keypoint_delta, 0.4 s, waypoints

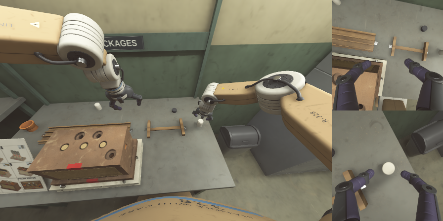R 241 580 470, 18 91 38, 91 0 -42, 55, tips 0 -36 146, 0 36 146. L -168 356 356, -2 93 36, 96 -8 26, 70, tips 0 44 146, 0 -43 146. Base. Camera 689, 0 74 68, 100 0 0

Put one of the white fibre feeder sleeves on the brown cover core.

R504538505497500502504500497t500501500i500500500 L459496512504513468503508468t500500500i500500500 B500500500
